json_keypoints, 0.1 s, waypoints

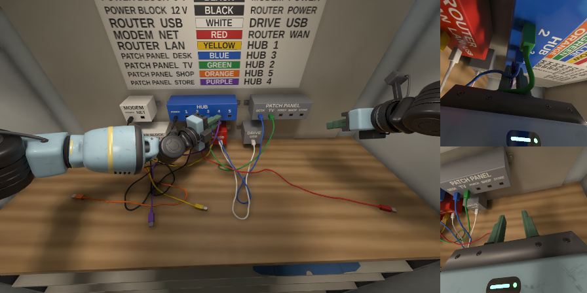R 586 -352 223, 77 8 -64, 9 -100 -1, 34. L 684 9 181, 78 -63 -1, 0 -1 100, 12. Base. Head 0 40. Camera 187 -1 476, 76 0 -64, 0 -100 0
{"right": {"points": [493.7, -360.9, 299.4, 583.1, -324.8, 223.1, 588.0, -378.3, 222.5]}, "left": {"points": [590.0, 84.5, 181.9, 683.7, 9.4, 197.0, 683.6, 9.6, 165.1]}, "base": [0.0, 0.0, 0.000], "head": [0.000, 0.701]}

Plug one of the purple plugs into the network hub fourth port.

{"right": {"points": [494.0, -359.8, 299.7, 583.4, -323.8, 223.3, 588.3, -377.2, 222.8]}, "left": {"points": [593.5, 92.0, 183.7, 688.5, 18.7, 193.5, 688.5, 18.8, 173.5]}, "base": [-0.2, 0.1, 0.000], "head": [-0.001, 0.692]}
